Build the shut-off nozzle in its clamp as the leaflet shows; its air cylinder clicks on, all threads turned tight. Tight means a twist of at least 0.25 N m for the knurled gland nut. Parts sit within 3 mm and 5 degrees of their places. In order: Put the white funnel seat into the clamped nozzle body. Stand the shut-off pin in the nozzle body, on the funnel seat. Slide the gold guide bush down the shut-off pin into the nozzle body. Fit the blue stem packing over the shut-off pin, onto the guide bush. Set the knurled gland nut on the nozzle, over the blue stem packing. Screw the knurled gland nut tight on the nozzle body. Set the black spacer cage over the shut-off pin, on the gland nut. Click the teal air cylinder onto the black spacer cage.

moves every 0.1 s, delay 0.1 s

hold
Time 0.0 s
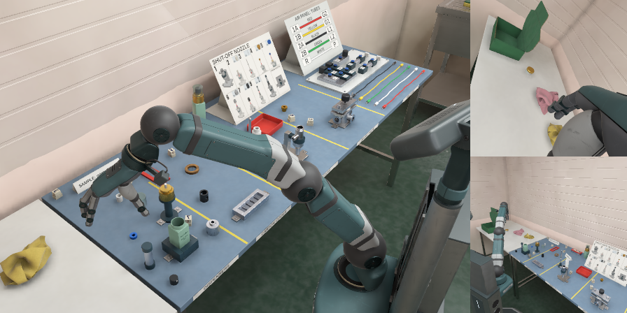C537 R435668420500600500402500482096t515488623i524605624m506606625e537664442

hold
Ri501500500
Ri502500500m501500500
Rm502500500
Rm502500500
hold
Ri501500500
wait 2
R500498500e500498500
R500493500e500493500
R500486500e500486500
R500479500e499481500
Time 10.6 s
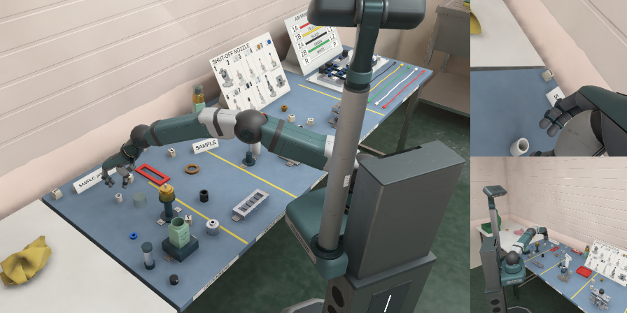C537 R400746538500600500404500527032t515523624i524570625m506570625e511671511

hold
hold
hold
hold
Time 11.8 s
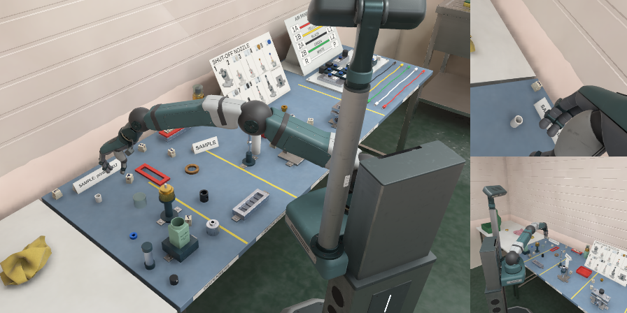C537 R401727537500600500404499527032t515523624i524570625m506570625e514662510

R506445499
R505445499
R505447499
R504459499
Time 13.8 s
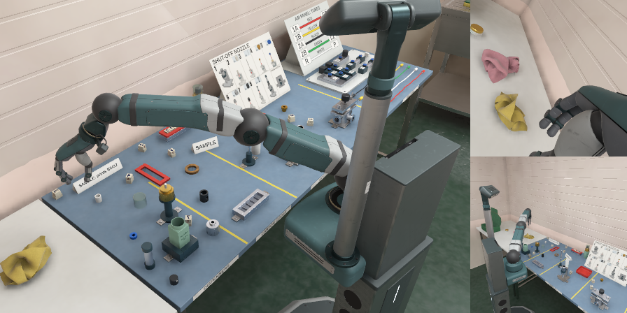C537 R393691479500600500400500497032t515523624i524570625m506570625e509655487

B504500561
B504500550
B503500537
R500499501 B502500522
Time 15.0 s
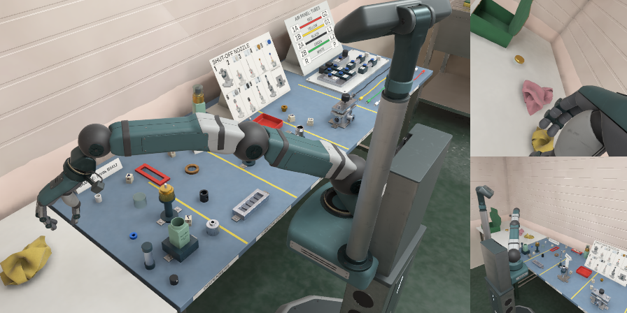C537 R395691440500600500403500476032t515523624i524570625m506570625e508655470

R493503549499508501500
R492504555500508501500
R492505557500508501500
R492507557500508501500
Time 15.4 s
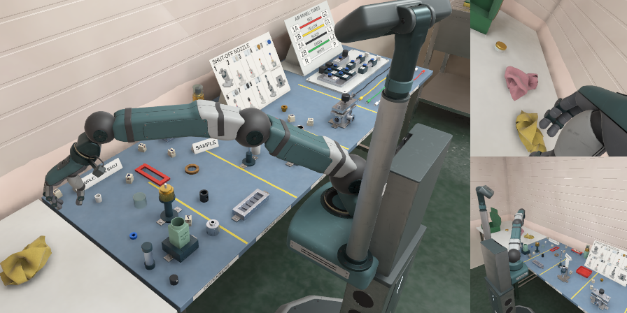C537 R393693460499600500401499487032t515523624i524570625m506570625e509650478

R492508556500509501500
R492510556500508501500
R492511557500508501500
R493512557500508501500
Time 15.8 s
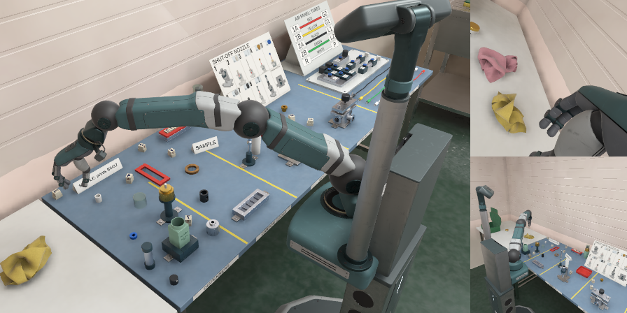C537 R390696483497600500400497499032t515523624i524570625m506570625e509649487

R492515556500508501500
R492518555500508501500
R492521553500508501500
R493524552500507501500
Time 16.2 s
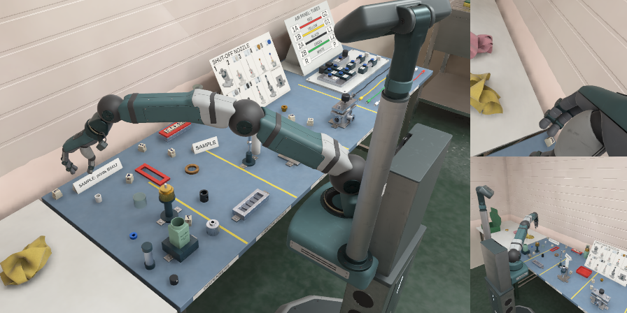C537 R387703505496600500401496511032t515523624i524570625m506570625e506654495

R494528550501506501500
R494533547501506501500
R494538542500506501500
R495544535500505501500
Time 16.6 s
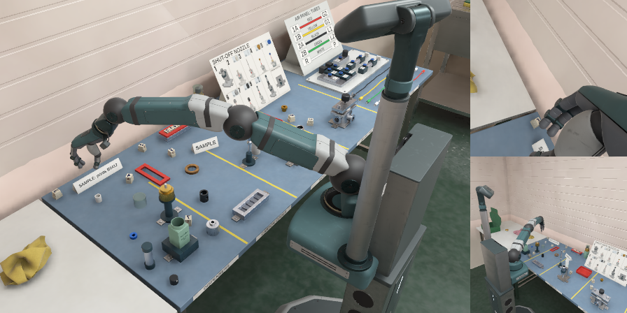C537 R384716525495600501402495520032t515523624i524570625m506570625e503663504

R496549528500504501500
R498551519
R499551512
R500542505
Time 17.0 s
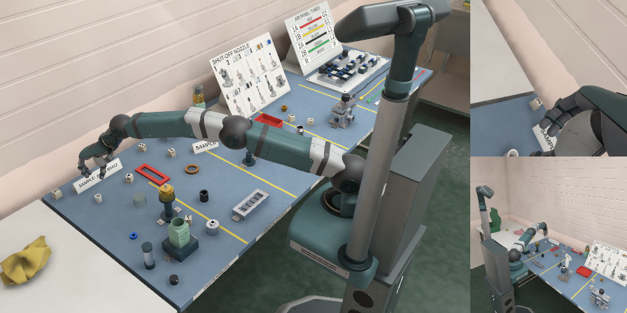C537 R383736535495600501403494525032t515523624i524570625m506570625e500674509

R500530502500500501500
R500515501
hold
hold
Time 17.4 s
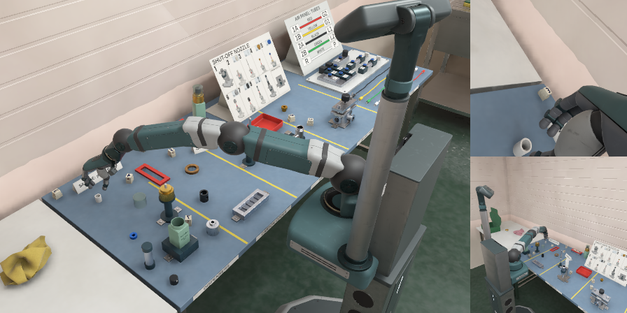C537 R383747536494600502403494525032t515523624i524570625m506570625e499680510

hold
hold
hold
R500499499
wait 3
R499506500
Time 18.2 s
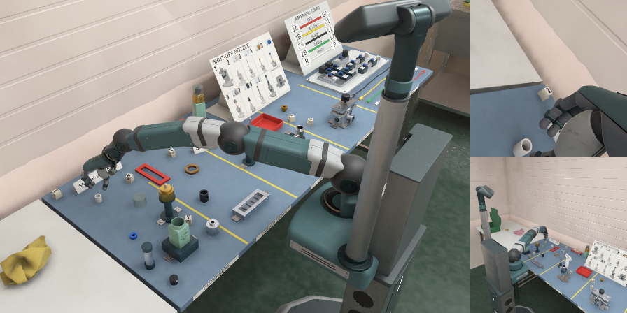C537 R383746536494600502403494525032t515523624i524570625m506570625e499680509

R497513500
R495521500
R495524500
R497521500
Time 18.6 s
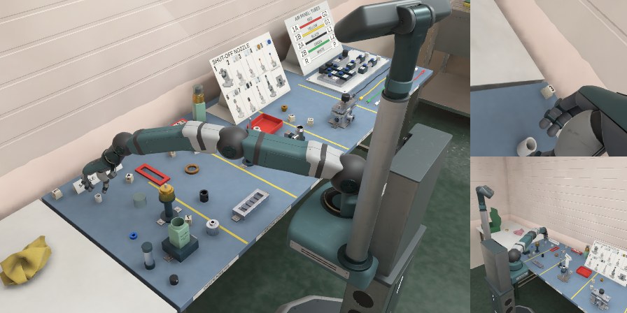C537 R382750536494600502403494525032t515523624i524570625m506570625e498685510

R498514500
R499507500
hold
hold
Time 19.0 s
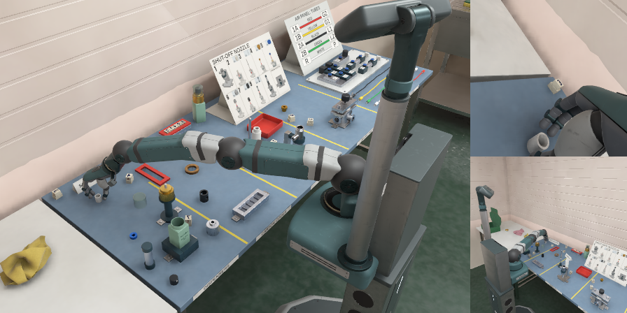C537 R381758536494600501403494525032t515523624i524570625m506570625e497693510

hold
Rt500506500i500495500m500495500
hold
Rt500506500i500495500m500495500
Rt500505500i500495500m500495500
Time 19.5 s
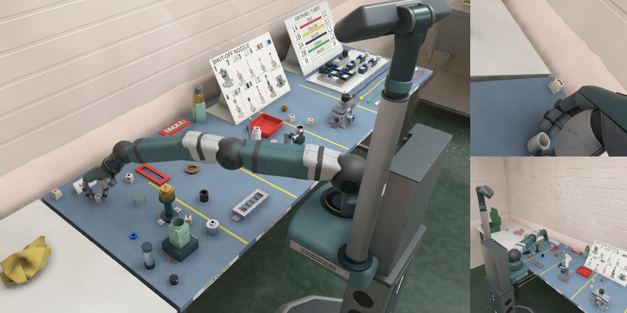C537 R381758536494600501403494525024t515527624i524567625m506567626e497693510

Rt500504500i500495500m500495500
Rt500504500i500495500m500495500
Rt500500499i500497500m500494500
Rt500502499i500499499m500499499
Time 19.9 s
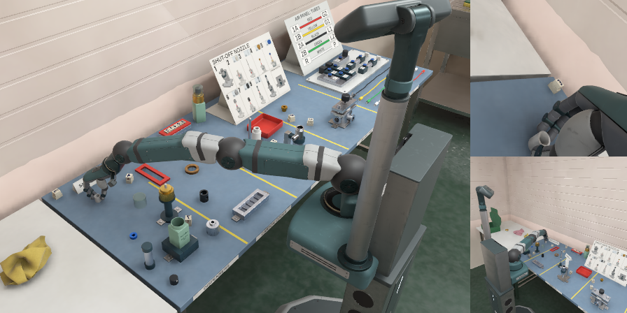C537 R381758536494600501403494525015t515531625i524562626m506561626e497693510

Rt501507498i499498499m500498498
Rt501513497i499496499m500497498
R501498500t501514497i499495499m500495498
R502490500t501512497i499494498
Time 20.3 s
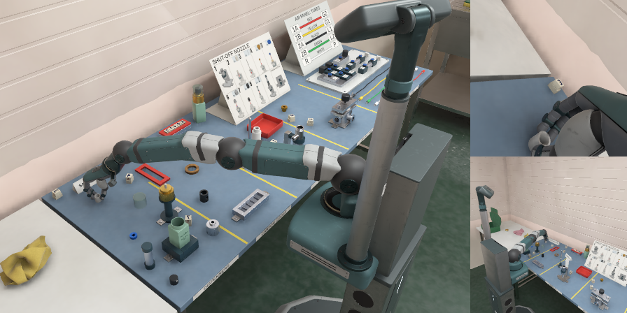C537 R381758536494600501403494525014t515531624i524561625m506560625e497693510

R504478499i499493498
R505462500
R506451502
R510446505500501499500
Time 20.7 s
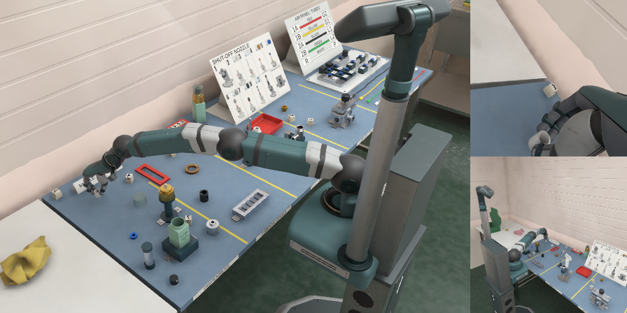C537 R382750536494600502403493525013t515533624i524562626m506560625e498683509

R515446507
R523449509500502500500
R530453511500503500500
R537458513500503500500
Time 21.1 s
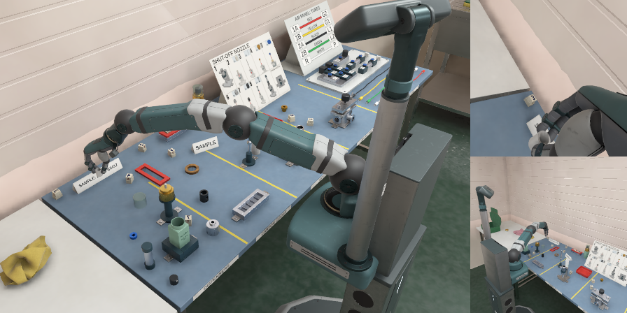C537 R388728538494600502404493527013t515533624i524561626m506560625e504663510

R540462514500504499500
R544467515500504499500
R547472516500505499500
R549476518500505499500
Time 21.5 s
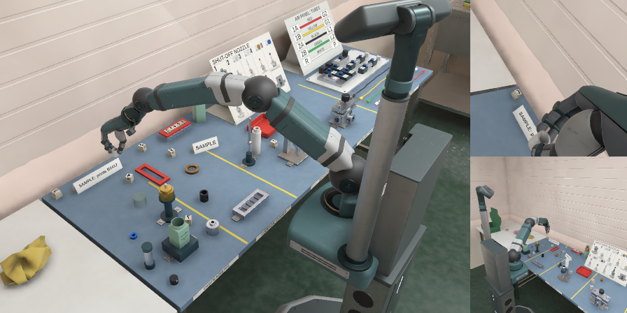C537 R404712543494600502405493532013t515533624i524561626m506560625e518642509

R550479518500506499500
R552482519500506499500
R553485519500506499500
R553488520500507499500
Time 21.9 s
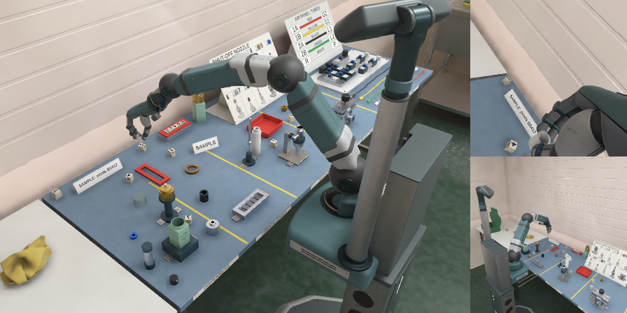C537 R425703550494600503408493539013t515533624i524561626m506560625e534627508

R553490520500507499500
R553491520500508499500
R554493520500508499500
R554495521500509499500
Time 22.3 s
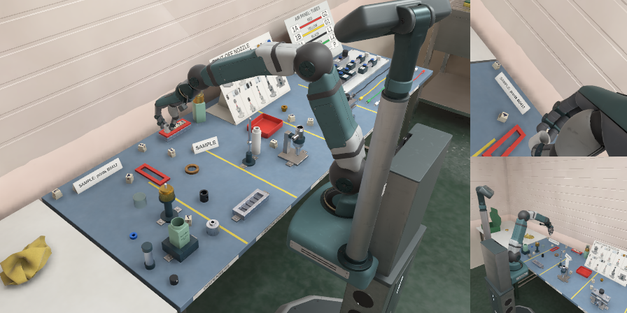C537 R444699556494600503412493547013t515533624i524561626m506560625e550618505

R555496521500509499500
R555497521500510499500
R555498521500510499500
R555499522500511499500
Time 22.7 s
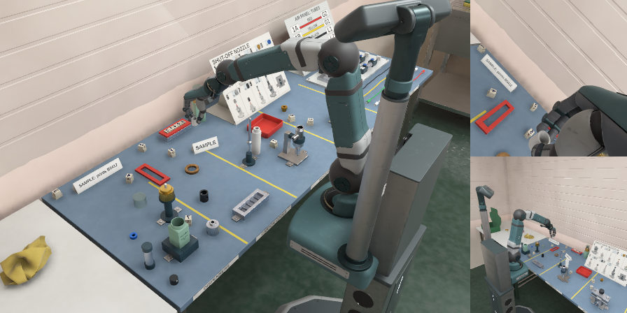C537 R470696564494600504420493559013t515533624i524561626m506560625e564613500

R555499522500511499500
R556499522500512499500
R556500522500513499500
R555500522500513500500
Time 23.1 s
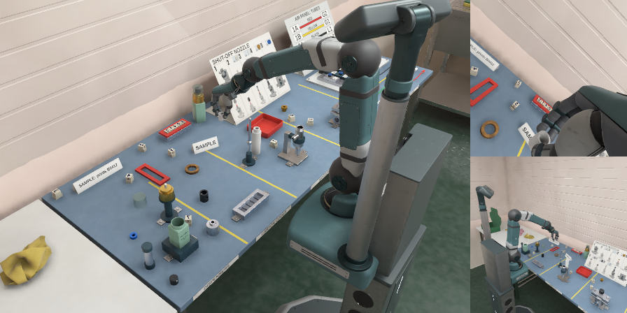C537 R492696571495600504430494571013t515533624i524561626m506560625e575611493

R556500522500513499500
R556500522500514499500
R556500522500514499500
R557500522500515499500
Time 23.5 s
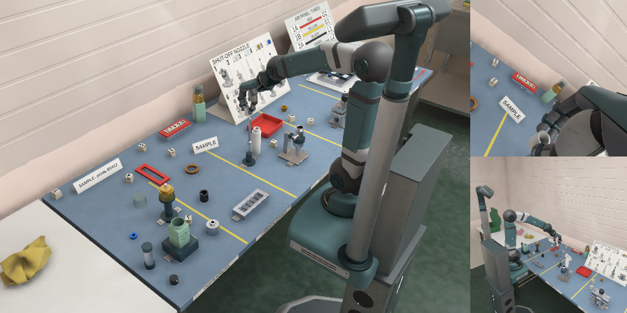C537 R514696578496600505445494583013t515533624i524561626m506560625e581611487

R558502522500515499500
R558505522500516499500
R557509522500515499500
R555515521500515499500
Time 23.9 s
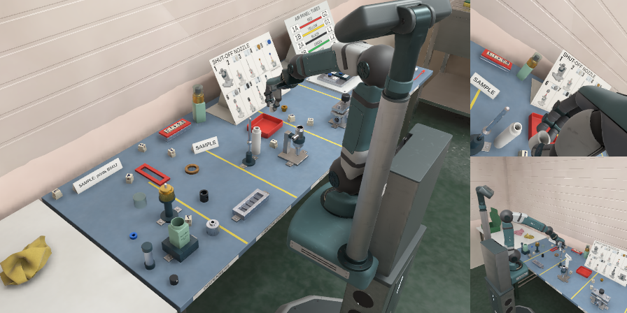C537 R537697586497600505463494593013t515533624i524561626m506560625e582611483

R553522520501514499500
R544532517501512499500
R534540513500509499500
R521538508500505499500t500510497
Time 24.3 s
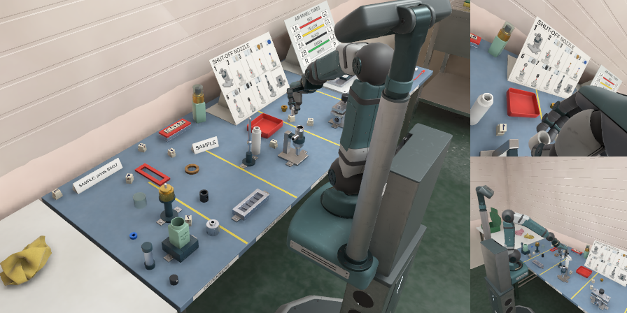C537 R554704592498600506480494598013t515533624i524561626m506560625e580611487

R510529505
R504515502
hold
hold
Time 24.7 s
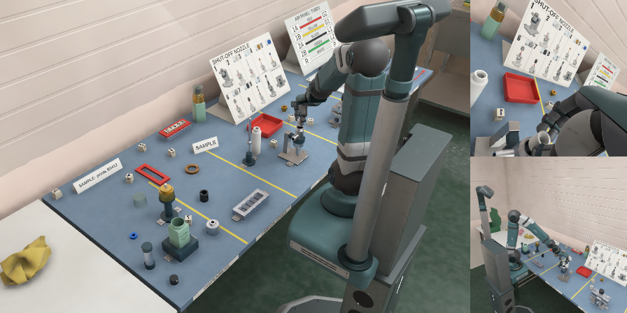C537 R561718594499600506486494599013t515533624i524561626m506560625e579611496

hold
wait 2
R500501500
R499501501
hold
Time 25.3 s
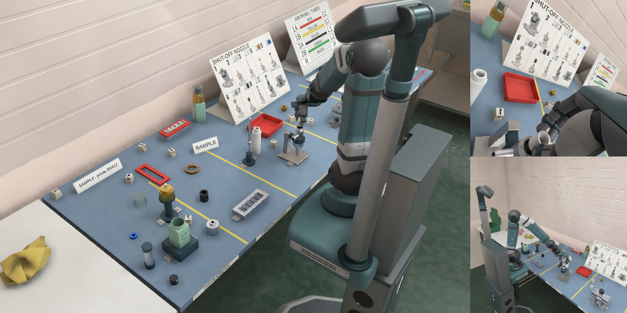C537 R562718595499600506486494599013t515533624i524561626m506560625e579611496

hold
hold
R501502500499503502500
R502504501498506504500
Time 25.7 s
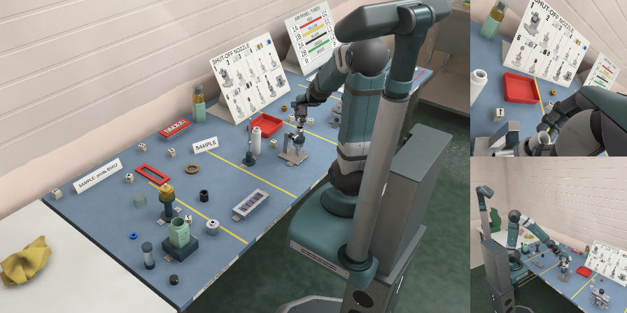C537 R561718595499600506486494599013t515533624i524561626m506560625e579611496

R502506501
R501507500
R500508500
R500507500
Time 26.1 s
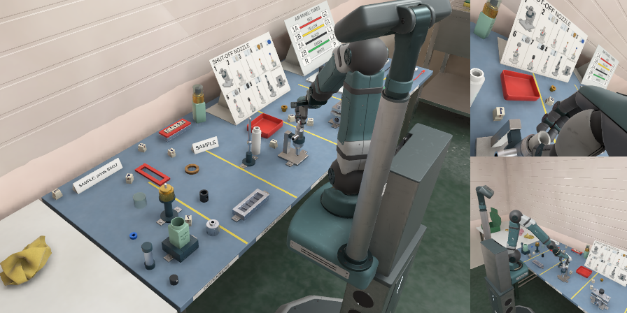C537 R562721595496600504491495600013t515533624i524561626m506560625e579612498

R500505500
hold
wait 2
Rt501505499i499497499m500497499
Rt500499500i500499500m500499500
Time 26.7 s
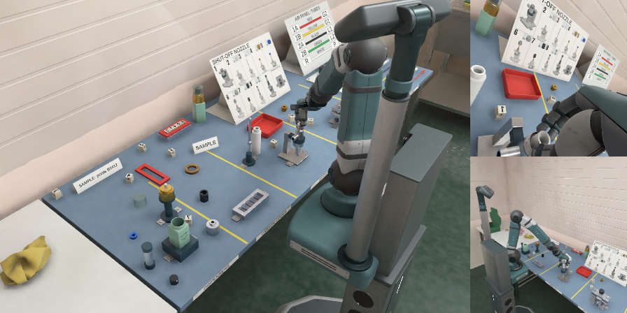C537 R562723595496600505491495600013t515533624i524561626m506560625e578612500

Rt500498500i500502500m500502500
Rt500496500i500504500m500505500
Rt500493500i500509500m500509500
Ri500507500m500508500
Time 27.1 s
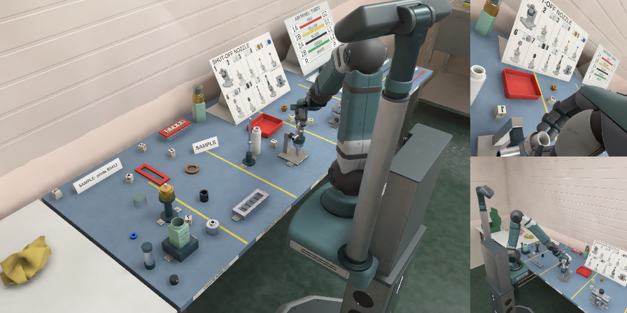C537 R562723595496600505491495600018t515530625i524563626m506562625e578612500

Rt500496500i500504500m500504500
hold
hold
hold
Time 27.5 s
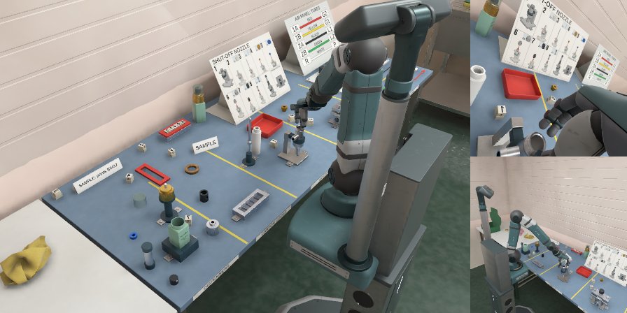C537 R562723595496600505491495599030t515524625i524570626m506569625e578612500

R499495500
R499486500499499500500
R494475499499497499500
R487464499498494498500
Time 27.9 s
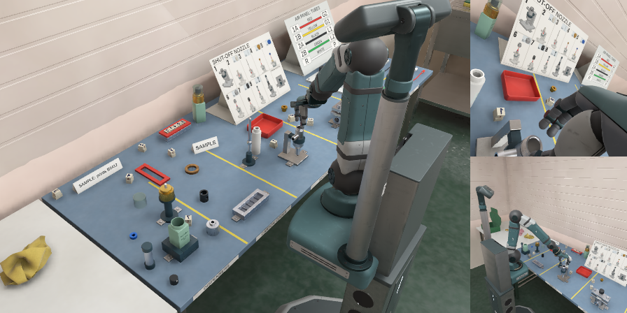C537 R561719595497600504491496599030t515524625i524570626m506569625e579611498

R476460498498491498500
R465463496498489498500
R455472495498487499500
R449480494499486499500
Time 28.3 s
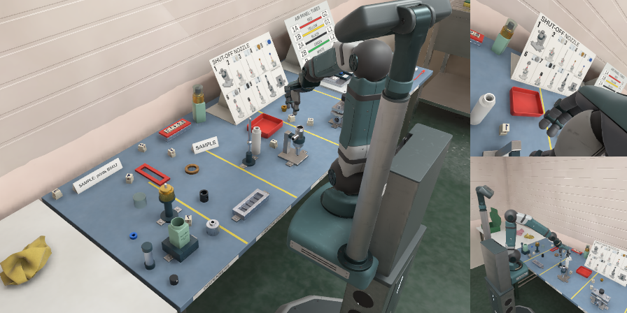C537 R551704594499600501477499597030t515524625i524570626m506569625e580611490

R446487493499486500500
R445492492500487500500
R445498493500487500500
R445503493500488500500
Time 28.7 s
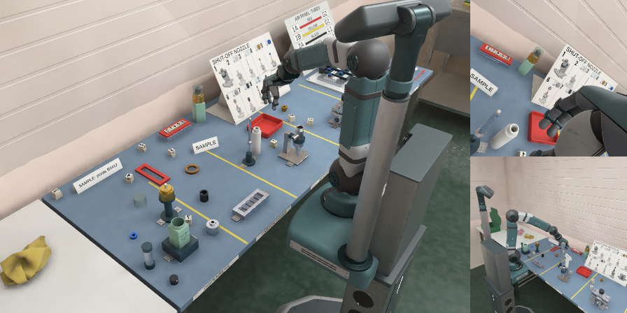C537 R530699591500600500459500591030t515524625i524570626m506569625e578611492

R455509493500491501500
R471515495500494501500
R486514497
R494508498
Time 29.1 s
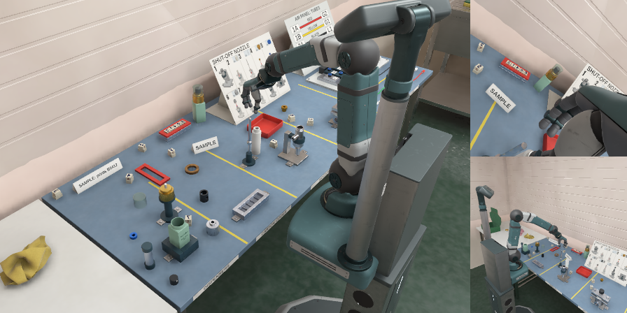C537 R515703590501600500448500586030t515524625i524570626m506569625e574612498

hold
hold
hold
R500507501t501505499i500498499m500498499
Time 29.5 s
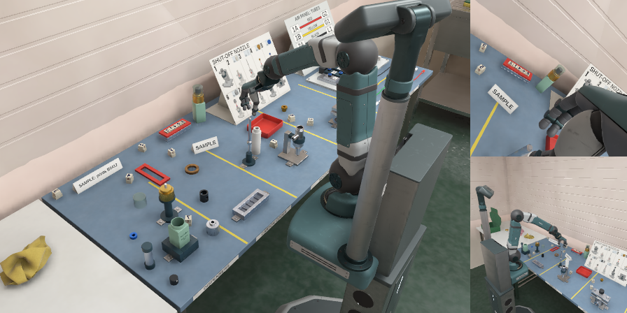C537 R514704590500600500448500585030t515524625i524570626m506569625e573612499

R500514501t501509498i500496499m500496499
R500522500t501504500i500498500m500499500
R500525500t500504499i500498500m500498500
R500521500t500506498i499497499m500497499
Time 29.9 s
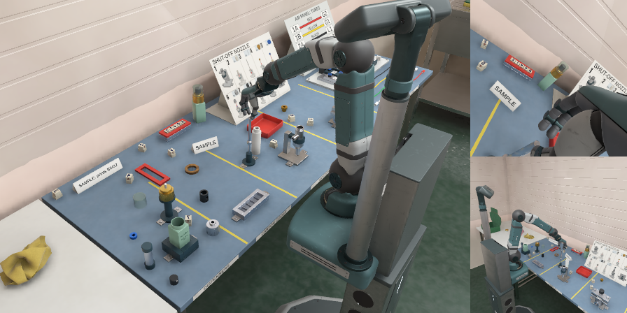C537 R514709590500600500448500585021t516530623i524567625m506567625e572612502

R500515500t500497500i500499500m500499500
R500507500
Rt500494502
R501500500
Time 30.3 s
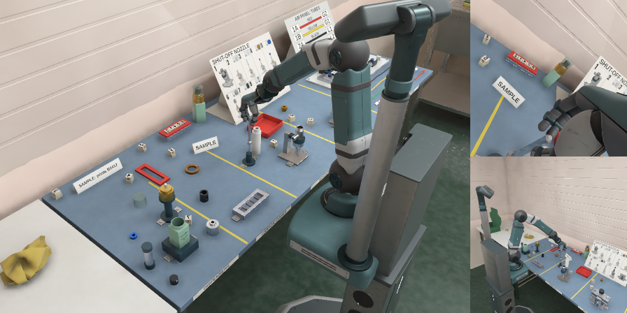C537 R514716590500600500448500585022t515529623i524566625m506566625e570613505

hold
R500500500
hold
Rt500506500i500496500m500496500
hold
Rt500506500i500496500m500496500
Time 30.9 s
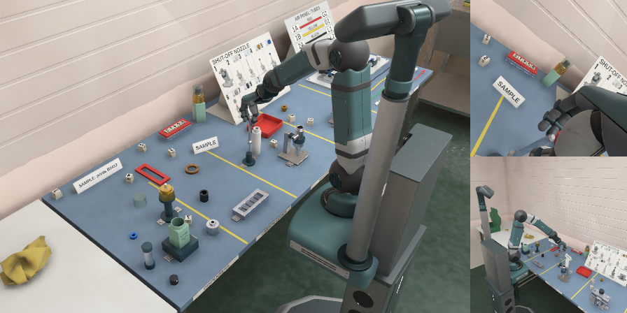C537 R514716590500600500448500585022t515528624i524565625m506565625e570613505

Rt500505500i500496500m500496500
Rt500504500i500496500m500496500
Rt500504500i500496500m500496500
Rt500505500i500495500m500496500
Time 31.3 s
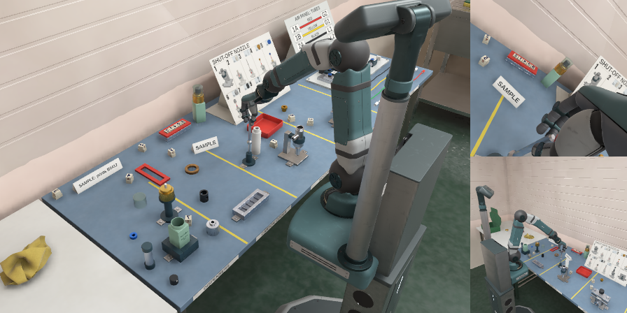C537 R514716590500600500448500585009t516535625i524560625m506560625e570613505

Ri500495500m500496500
Rt499500500i500495500m500501500
Ri500495500m500501500
Rt500506498i499499499m500497499
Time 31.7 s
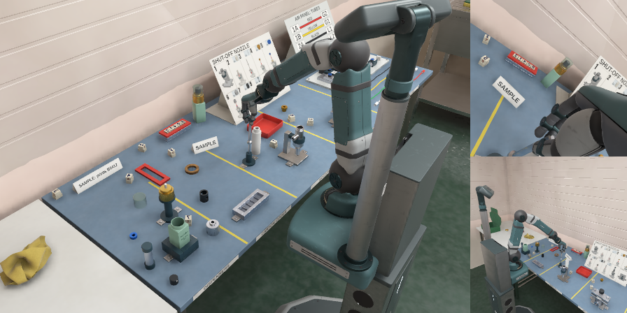C537 R514716590500600500448500585003t516537625i524554625m506558626e570613505

Rt500510497i499499498m500495498
Rt501513496i499498498m500493497
hold
R500495500t500510497m499493497
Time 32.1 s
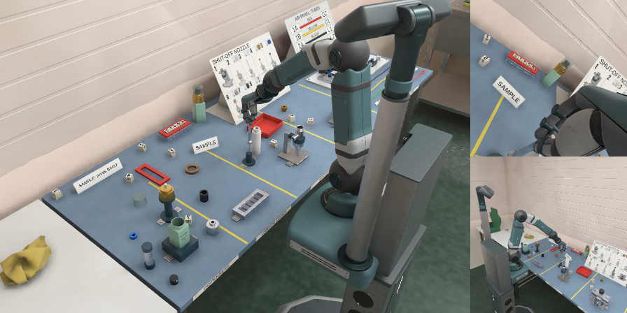C537 R514716590500600500448500585000t516540624i523552624m507558626e570613505

R500487500
R500473500m499492497
R500459500
R502450500
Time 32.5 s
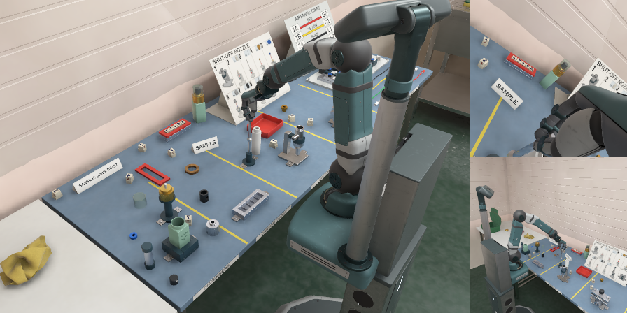C537 R514712590500600500448500585000t517541624i523551624m506558626e572612502

R504448501500501500500
R510449502500502500500
R518451503500504500500t498508497
R528456504499506500500
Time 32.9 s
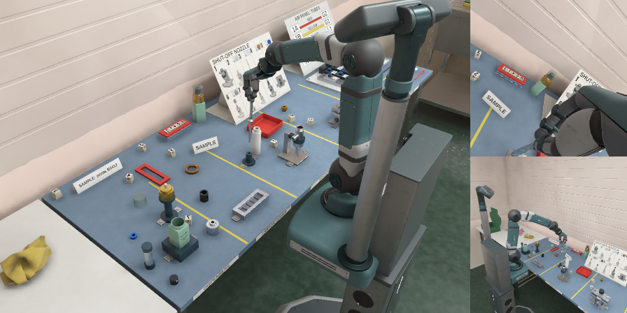C537 R516690590500600501449499586000t517541624i523551624m506558626e577611494

R537462505499508500500
R543471507500510500500
R549479507500511500500
R552486508500512499500t497508497m500492496
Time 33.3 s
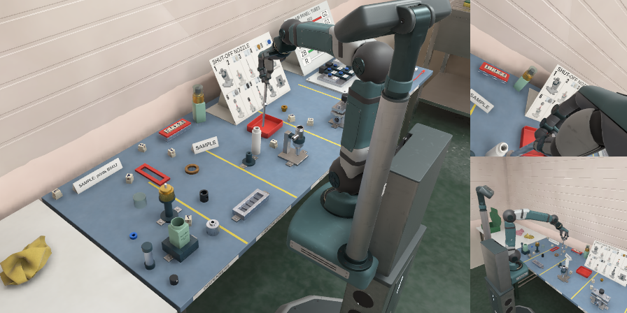C537 R527675591500600500458500591000t517541624i523551624m506558626e581611486

R555491509500513499500
R554499509500514500500
R552507508500513500500
R541514506500510499500
